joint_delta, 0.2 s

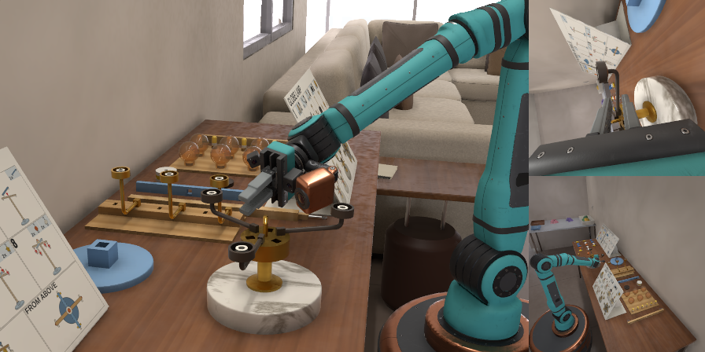R joints -45 -7 128 106 35 141, 426 543 143, 16 94 -29, 9 -31 -95, 19. Base. Camera -48 1437 537, 42 -85 -32, -89 -45 2

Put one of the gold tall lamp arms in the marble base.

R525488451202482618504 B500500500
